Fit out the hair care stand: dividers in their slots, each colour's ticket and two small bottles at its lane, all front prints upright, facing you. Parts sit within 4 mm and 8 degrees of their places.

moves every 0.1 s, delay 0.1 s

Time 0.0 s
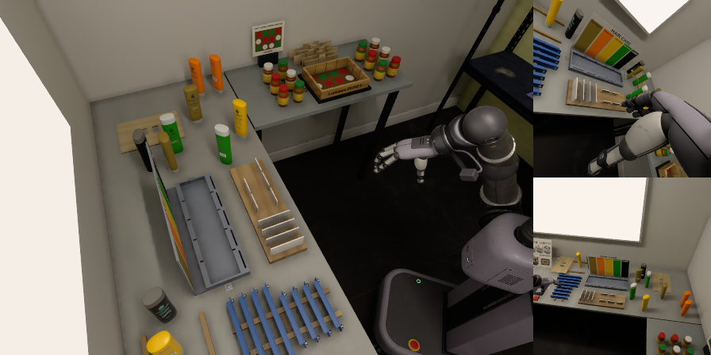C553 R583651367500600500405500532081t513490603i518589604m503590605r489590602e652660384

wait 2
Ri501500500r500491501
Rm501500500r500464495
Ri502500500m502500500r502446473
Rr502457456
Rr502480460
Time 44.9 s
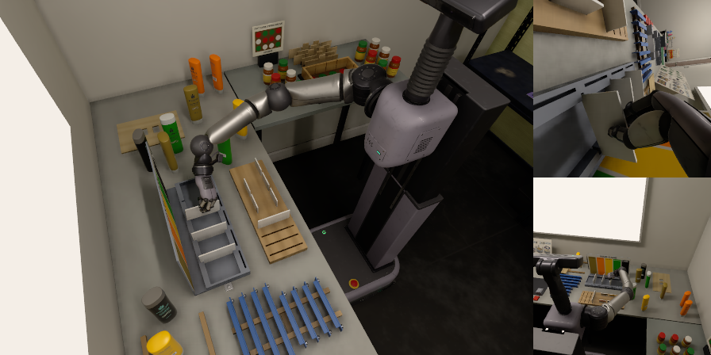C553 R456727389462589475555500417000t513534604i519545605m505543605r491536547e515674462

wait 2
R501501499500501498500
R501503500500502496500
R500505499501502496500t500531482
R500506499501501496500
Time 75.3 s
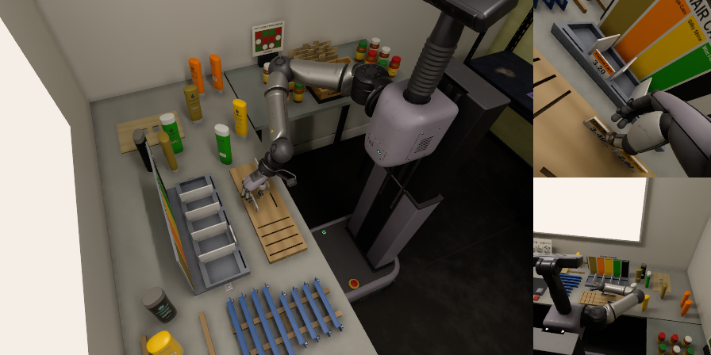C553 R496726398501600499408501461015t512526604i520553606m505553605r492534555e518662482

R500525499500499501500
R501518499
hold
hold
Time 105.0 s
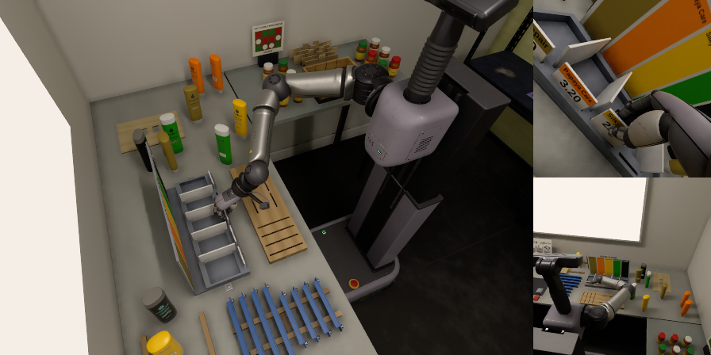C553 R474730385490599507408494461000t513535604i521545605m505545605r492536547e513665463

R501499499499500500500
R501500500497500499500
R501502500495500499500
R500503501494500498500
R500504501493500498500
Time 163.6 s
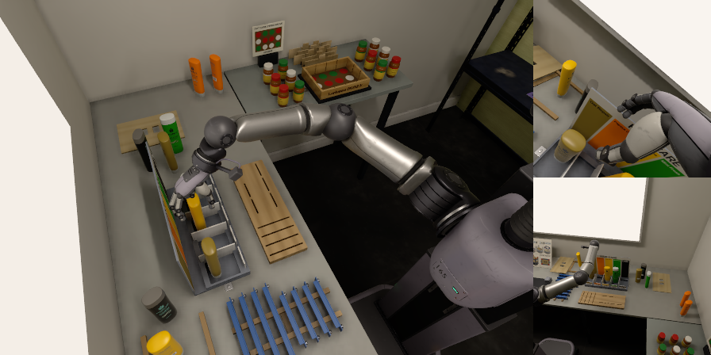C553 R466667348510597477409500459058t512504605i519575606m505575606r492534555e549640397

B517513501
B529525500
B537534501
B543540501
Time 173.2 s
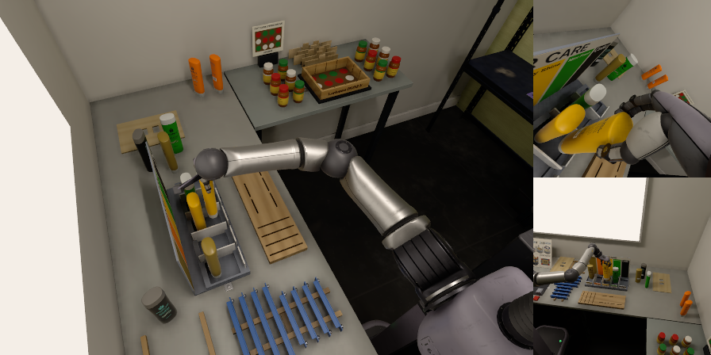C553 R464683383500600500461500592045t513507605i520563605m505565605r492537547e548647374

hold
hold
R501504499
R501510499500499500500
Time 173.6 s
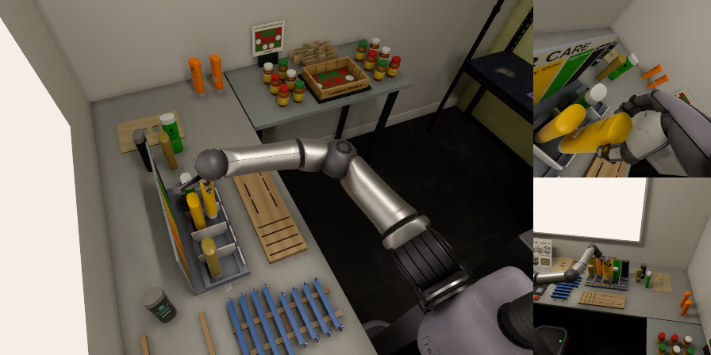C553 R464683383500600500461500592045t513507605i520563605m505565605r492537547e548647374

R500518499500498500500
R499523499
R499527499500497500500
R499528498500497500500
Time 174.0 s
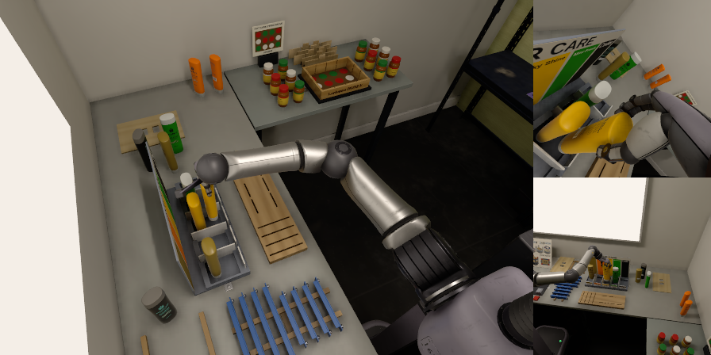C553 R464688383500600500460500592045t513507605i520563605m505565605r492537547e548649375

R500528498500497500500
R500526499500497500500
R500521499
R500516499
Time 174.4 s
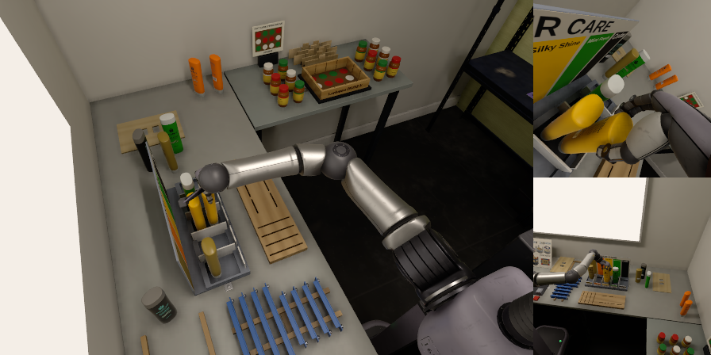C553 R463697383501600500457500590045t513507605i520563605m505565605r492537547e549650375

R501511499
R501507499
hold
hold
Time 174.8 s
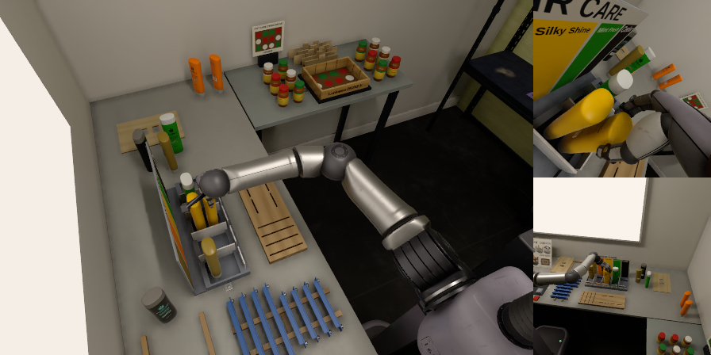C553 R463701383501600500456500590045t513507605i520563605m505565605r492537547e548651375

hold
R501500499t501523497i499490499m500489497
Rt500508500i500497500m500496499
Rt500499500i500501500m500501500
Rt500498500i500502500m500502500
Rt500498500i500503500m500503500
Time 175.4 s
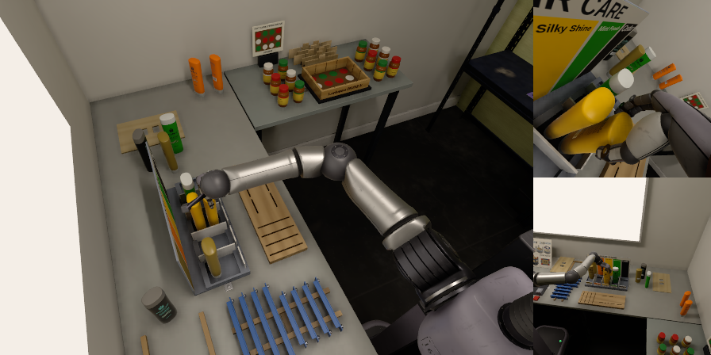C553 R463702383500600500456500590048t513505605i520564605m505566605r492537547e548651375

Rt500497500i500504500m500504500
Rt500496500i499509500m500508500r500498504
Rt500498500m500506500r500497505
R501497499t500502500i500505500r500498506
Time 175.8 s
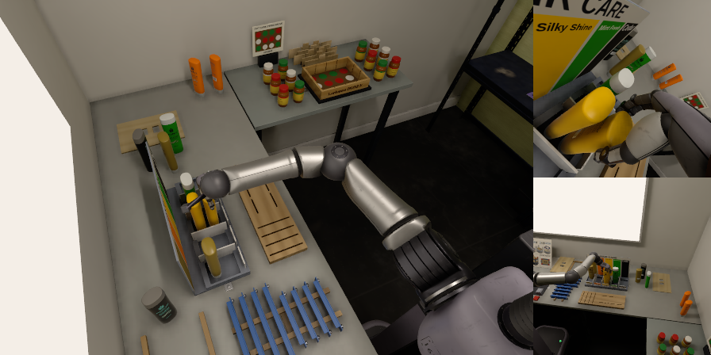C553 R463702383501600500456500590056t513501605i520570605m505571605r492536548e548651375

R501491499r500499505
R500482499
R500467499
R500452498t500501500r500500501
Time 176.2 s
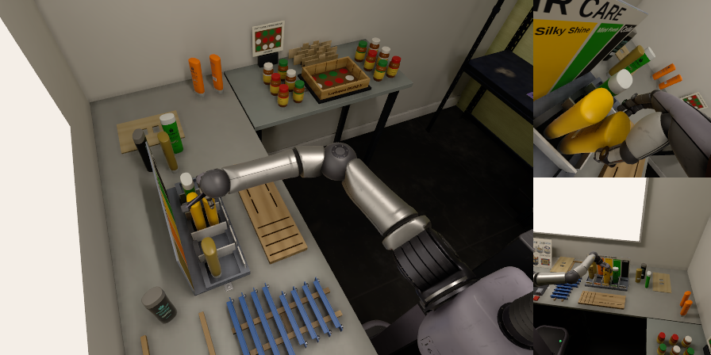C553 R463700383501600500456500590059t513503605i520575605m505575605r492534554e549651375

R499439494
R497434487500498500500e491482493
R492440473500497500500e487477488
R487452457500494500500
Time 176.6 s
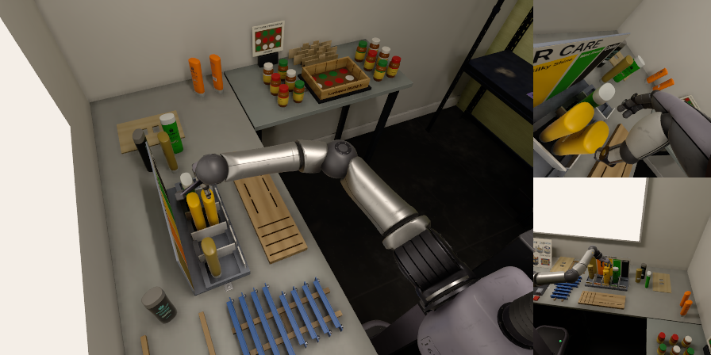C553 R462685382500600500456500590059t513503605i520575605m505575605r492534555e548647374

R480470440501493500500
R476484426500491500500
R473494417500490500500
R471498413500489500500
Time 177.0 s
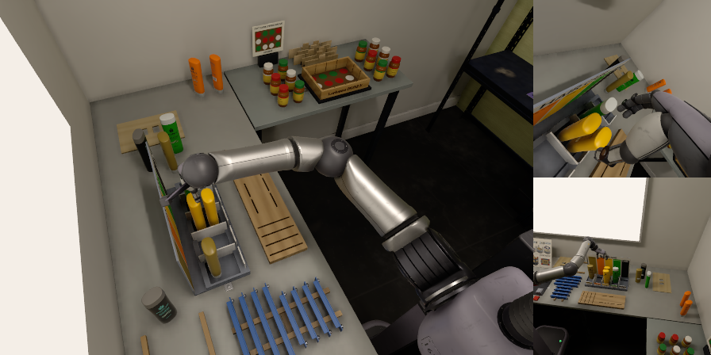C553 R457673366500600500450500587059t513503605i520575605m505575605r492534555e542639368

R471500412500489500500
R471501412500489500500e467486448
R472503413499489501500
R473507416499489501500
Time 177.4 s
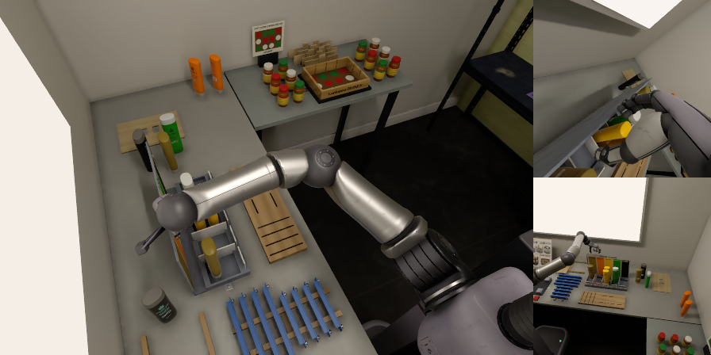C553 R448672340501600501441500580059t513503605i520575605m505575605r492534555e532631354

R477517427499491501500
R482528440500493500500
R488540458500495500500
R493547474
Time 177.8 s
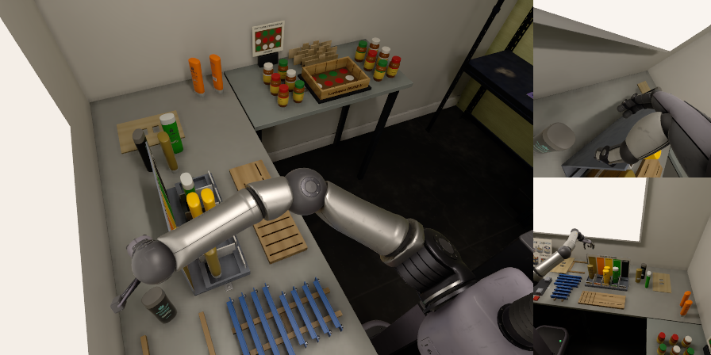C553 R440678315500600500432500574059t513503605i520575605m505575605r492534555e522632335

R497544487
R499535494
R501521498e497512501
Re499508503
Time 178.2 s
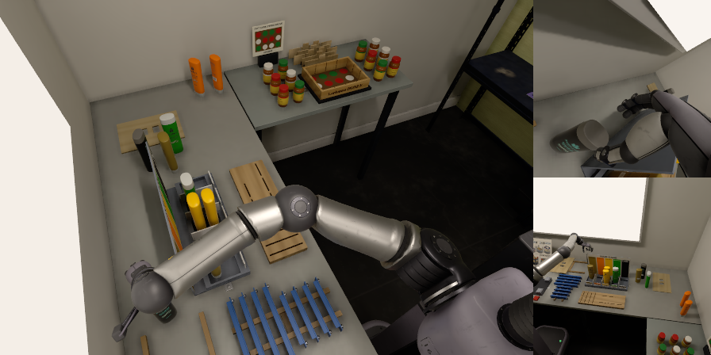C553 R439690310500600500431500572059t513503605i520575605m505575605r492534555e520635332

hold
hold
hold
R501499499
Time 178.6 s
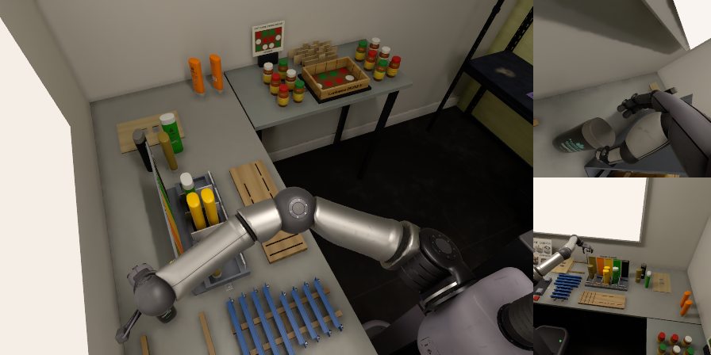C553 R439693310500600500431500572059t513503605i520575605m505575605r492534555e520637333

R501500499500499500500t500504500i500496500m500496500
R501507498500498501500t500505500m500495500
R501514497500496501500i500496500m500495500
R501521498i500499500m500499500
R501525498t500511499i499494500m500495499r500500499
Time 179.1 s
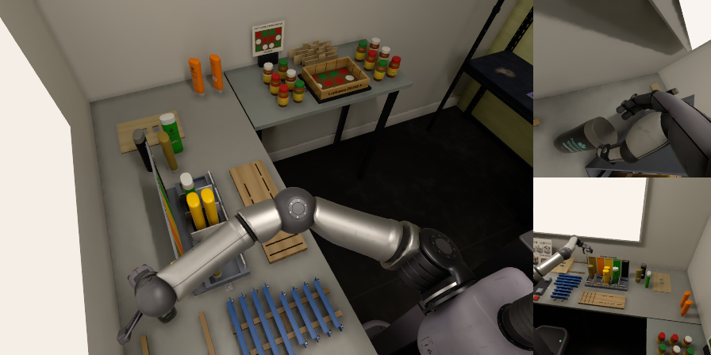C553 R439695310500600500430500571051t513507605i520571605m505570605r492534555e520638333

R502524499t500504500i500498500m500497500r500501500
R502522499t500514498i499492499m500492498r500500498
R502514500t499496500i500501500m500502500r500500501
hold
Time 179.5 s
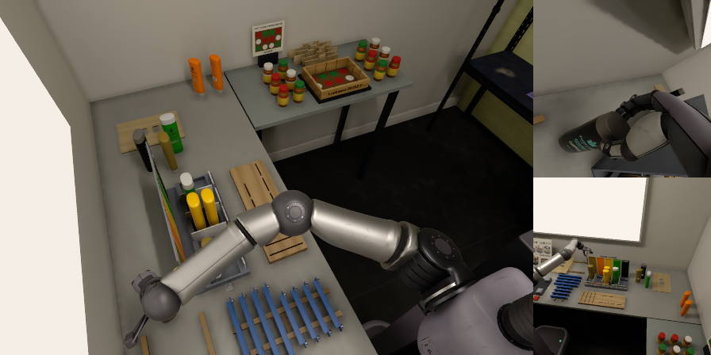C553 R439702310500600500428500570039t513515604i520567605m505566605r492534555e519640333

Rm500504501r500500501
hold
R501499499
R501499499
hold
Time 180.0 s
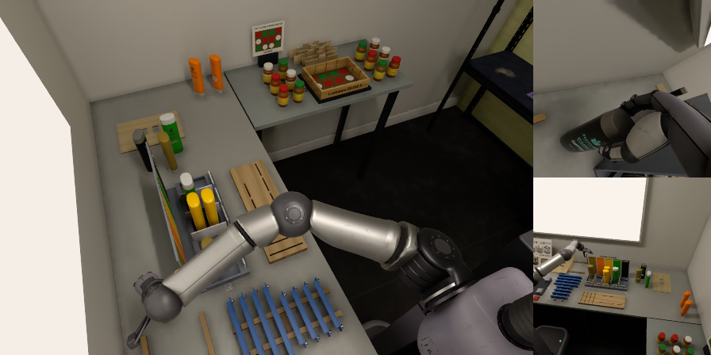C553 R439704310500600500428500570046t512510604i520568605m505568605r492534555e519641333

hold
Rt501502500i500499500m500499500
Rt501506500i500495500m500495500
hold
Rt500505500i500495500m500495500
Rt500504500i500495500m500495500
Rt500503500i500494500m500495500
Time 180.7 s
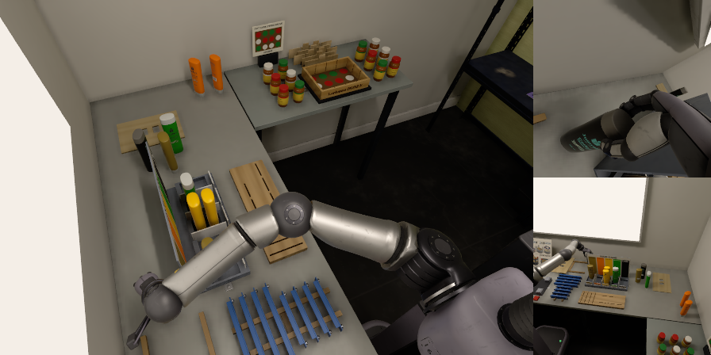C553 R439704310500600500428500570036t513515604i520563606m505564605r492534555e519641332

Rt500501500i500494500m500495500
Rt500506499i500497499m500498499
Rt501517496i499493498m500494498r500500498
Rt502528492i499489497m500490496
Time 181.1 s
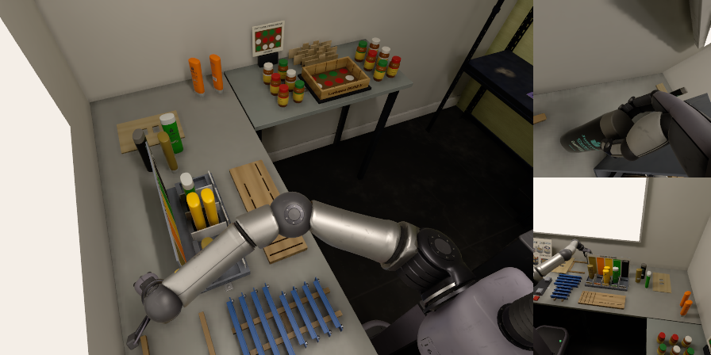C553 R439704310499600500428500570032t513515604i520559606m505560605r492534555e519641332

Rt503528491i499487496m500488495r500500497
R501495499t503528491i499485496m499486495
R501490500t503527491i498485496r500500498
R503481499r500500498
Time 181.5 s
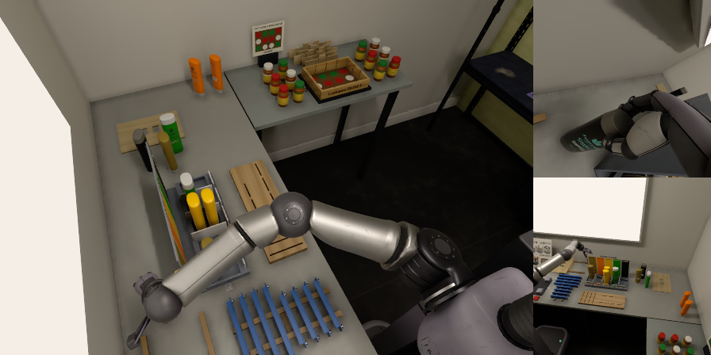C553 R439704310500600500428500570028t513519604i520559605m506560605r492534553e519641332

R507473498r500500498
R515466495
R525461491r500500498e510481517
R536461490
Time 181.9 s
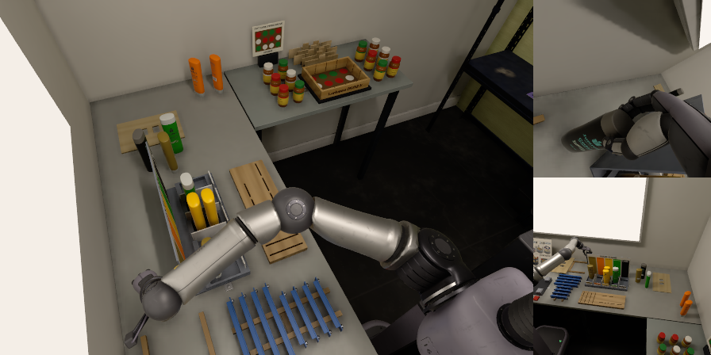C553 R441697309499600500428500570028t513519604i520559605m505559605r492534550e521636335

R547463491
R555469498r500501498
R561476508
R560483520e529500549
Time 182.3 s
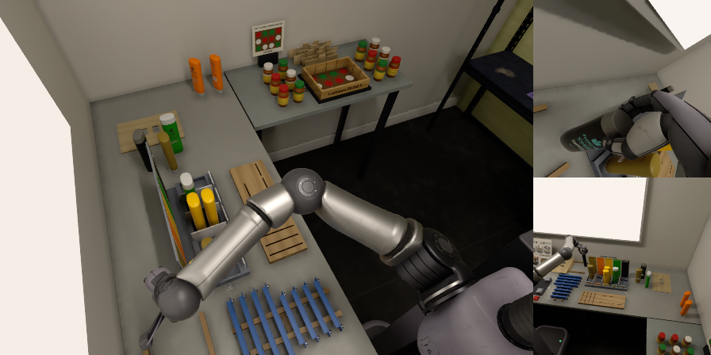C553 R452687307499600500428499570028t513519604i520559605m505559605r492534549e525632342

R555488530e531510552
R545491536r500501499
R536493539
R526495535
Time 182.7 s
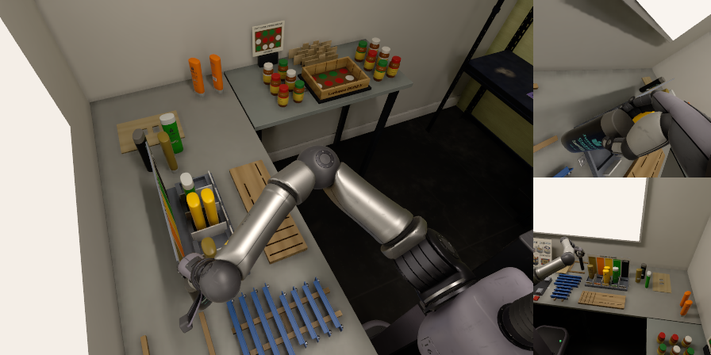C553 R468683315499600500428499570028t513519604i520559605m505559605r492535547e534633357

R518496528500500499500
R511497518
hold
hold
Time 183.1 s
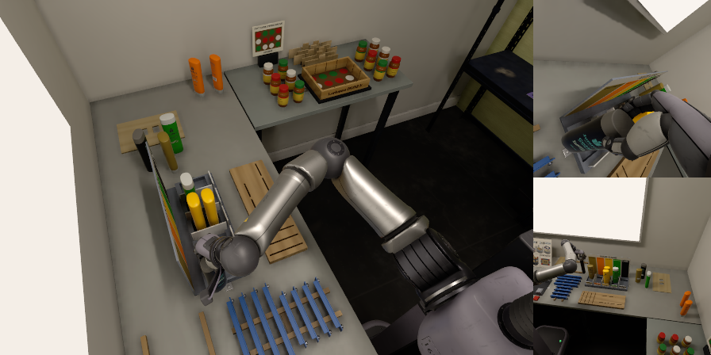C553 R475682325499600500428500570028t513519604i520559605m505559605r492536546e541638367

hold
hold
B498500500
B490500500
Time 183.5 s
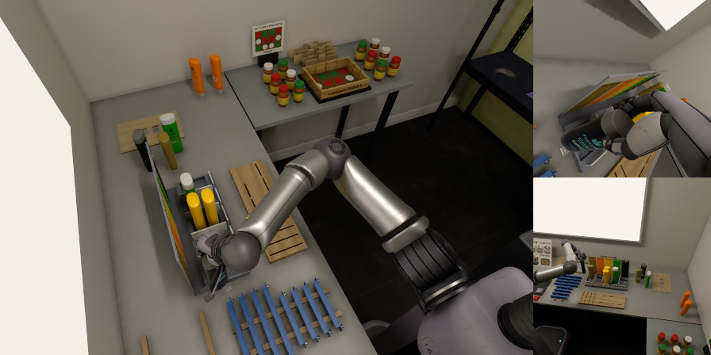C553 R475682326500600500428500570028t513519604i520559605m505559605r492536546e541639368

B475500500
B459500500
B448500500
B445500500
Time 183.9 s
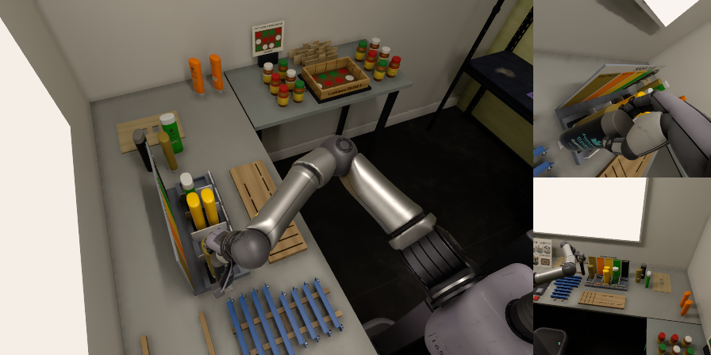C553 R482682329500600500428500570028t513519604i520559605m505559605r492536546e550639372

B450500500
B461500500
B477500500
B492499500
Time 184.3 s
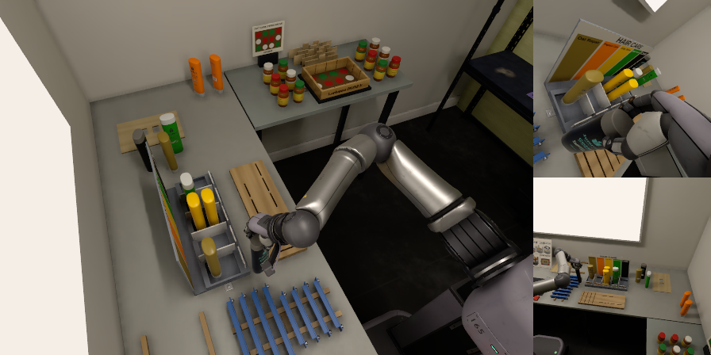C553 R504681338499600500428500570028t513518604i520559605m505559605r492536546e569639380

B501495500
B502489500
B501481500
B500474500
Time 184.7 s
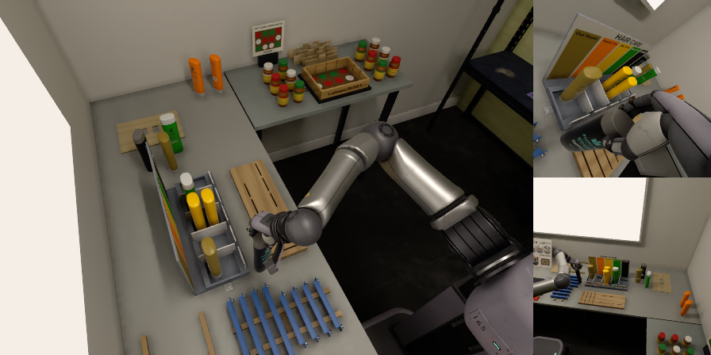C553 R503682339500600500428500570028t513518604i520559605m505559605r492536546e570639382

B499467499
B499462499
B500456500
B500451500
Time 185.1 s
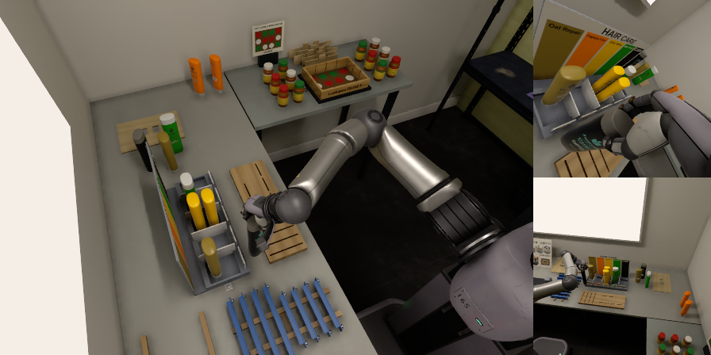C553 R499682352500600500428500570028t513518604i520559605m505559605r492536546e565639394

B500446499
B500441499
B500437499
B500433500
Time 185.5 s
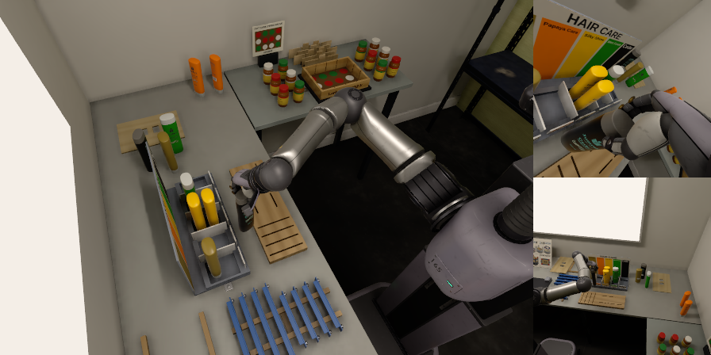C553 R490682372500600500429500570028t513518604i520559605m505559605r492536546e556639415

B500430500
B500428499
B499426499
B499425499
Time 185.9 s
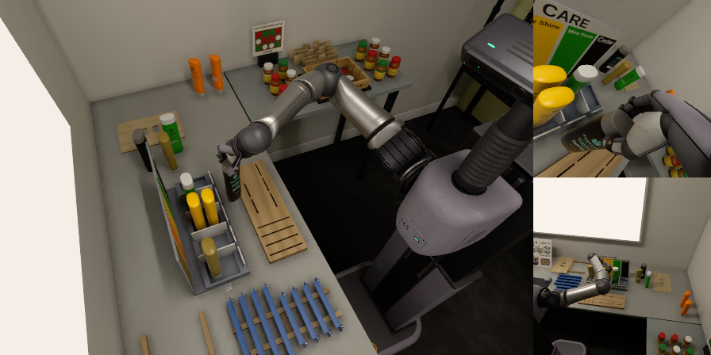C553 R479682399500600500429500570028t513518604i520559605m505559605r492536546e545639441

B500424499
B500424499
B500424500
B500426500
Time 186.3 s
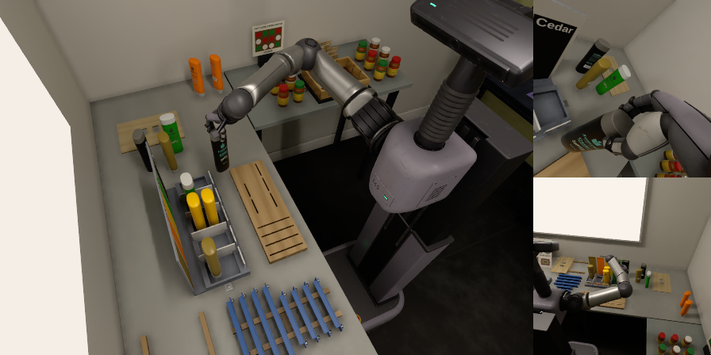C553 R467682429500600500429500570028t513518604i520559605m505559605r492536546e533639471

B500428499
B500430499
B500433499
B500437499
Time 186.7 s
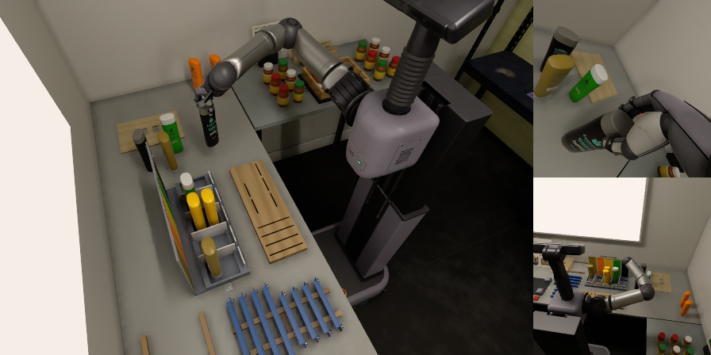C553 R455682457500600500429500570028t513518604i520559605m505559605r492536546e521639499

B499441499
B500445500
B500450500
B500456500
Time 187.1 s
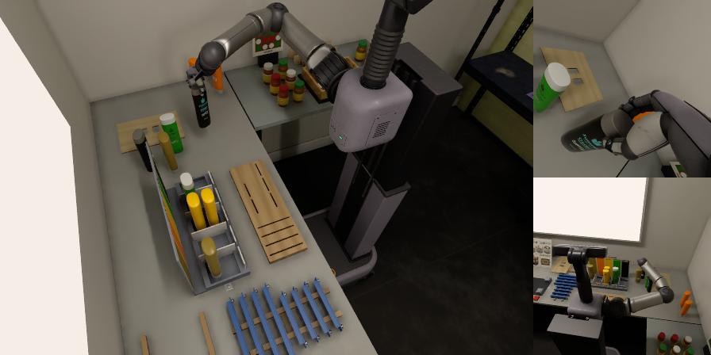C553 R445682481500600500429500570028t513518604i520559605m505559605r492536546e511639522

B500462499
B500468499
R502498498 B500474500
B500480500
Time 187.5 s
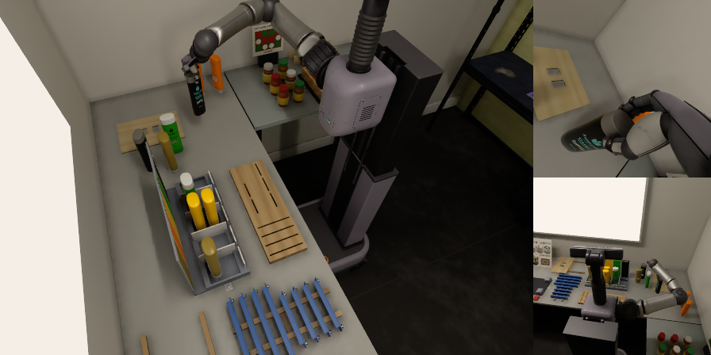C553 R439682497500600500429500571028t513518604i520559605m505559605r492536546e505639538

B500487500
Rt502528490m500488496 B500494500
B507499500
B521500500
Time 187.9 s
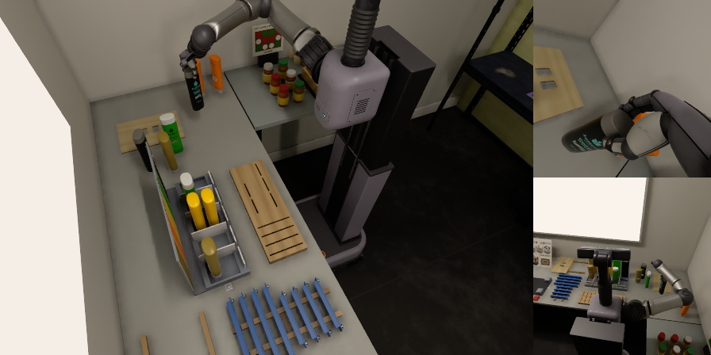C553 R436682502500600500429500571028t513519604i520559605m505559605r492536546e503639543

B537500500
B547500500
B549500500
B542500500
